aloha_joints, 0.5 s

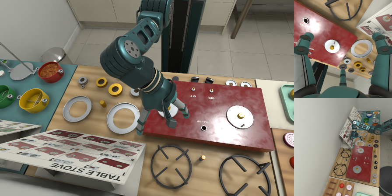R joints -6 45 65 43 -109 99, 586 126 197, 0 0 -100, 22 -98 0, 148, tips 0 -88 151, 76 44 151, -76 44 151. Torso joints 812. Base. Camera 779 211 654, -43 -26 -87, -40 91 -8
[-0.108, 0.786, 1.137, 0.746, -1.910, 1.726, 1.00, 0.000, -0.088, 0.151, 0.076, 0.044, 0.151, -0.076, 0.044, 0.151, 0.812, 0.000, 0.000, 0.000]

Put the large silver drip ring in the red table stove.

[-0.108, 0.787, 1.137, 0.745, -1.910, 1.727, 1.00, 0.000, -0.088, 0.151, 0.076, 0.044, 0.151, -0.076, 0.044, 0.151, 0.812, 0.000, 0.000, -0.241]
